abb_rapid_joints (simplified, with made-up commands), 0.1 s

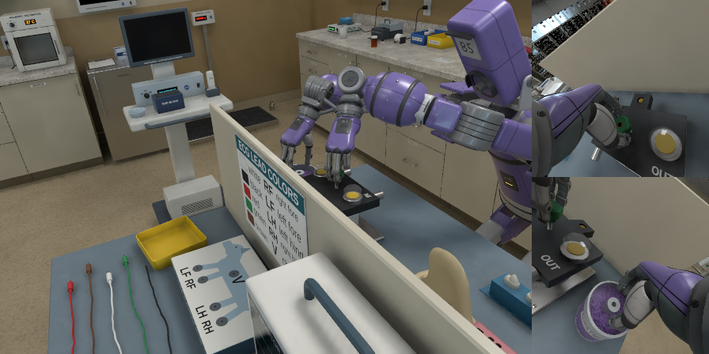R joints 132 45 -73 84 -101 78 -158, 641 -200 123, 0 0 -100, 96 29 0, 50, tips 15 14 125, 24 79 125, 6 79 125, -10 40 66. L joints 149 -2 -90 53 72 -108 94, 626 -7 179, 2 -2 -100, -69 -73 0, 27, tips 15 -23 124, 24 -65 125, 6 -66 124, -10 -42 56. Torso joints 301. Base. Camera 1083 817 679, -28 -84 -47, -93 36 -10
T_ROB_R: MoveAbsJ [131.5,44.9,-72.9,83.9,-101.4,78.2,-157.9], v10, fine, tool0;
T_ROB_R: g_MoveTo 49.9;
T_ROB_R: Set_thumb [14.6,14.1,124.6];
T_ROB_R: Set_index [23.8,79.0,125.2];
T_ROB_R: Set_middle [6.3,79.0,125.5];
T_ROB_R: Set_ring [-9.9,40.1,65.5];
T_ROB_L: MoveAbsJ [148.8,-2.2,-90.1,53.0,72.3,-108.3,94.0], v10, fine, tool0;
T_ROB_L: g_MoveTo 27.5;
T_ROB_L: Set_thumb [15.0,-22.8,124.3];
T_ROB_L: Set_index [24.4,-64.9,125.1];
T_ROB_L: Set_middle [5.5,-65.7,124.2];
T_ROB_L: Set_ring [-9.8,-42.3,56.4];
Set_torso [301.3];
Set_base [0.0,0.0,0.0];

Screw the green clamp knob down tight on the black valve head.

T_ROB_R: MoveAbsJ [131.6,44.6,-72.9,83.4,-101.5,78.3,-158.0], v20, fine, tool0;
T_ROB_R: g_MoveTo 50.1;
T_ROB_R: Set_thumb [14.7,14.0,124.6];
T_ROB_R: Set_index [23.8,79.1,125.1];
T_ROB_R: Set_middle [6.2,79.2,125.4];
T_ROB_R: Set_ring [-9.9,40.1,65.6];
T_ROB_L: MoveAbsJ [147.3,2.9,-88.8,61.5,71.8,-103.4,88.2], v400, fine, tool0;
T_ROB_L: g_MoveTo 12.7;
T_ROB_L: Set_thumb [17.2,-45.1,118.5];
T_ROB_L: Set_index [21.8,-53.7,121.5];
T_ROB_L: Set_middle [5.4,-56.8,121.5];
T_ROB_L: Set_ring [-9.7,-41.5,56.9];
Set_base [-0.1,0.0,0.0];
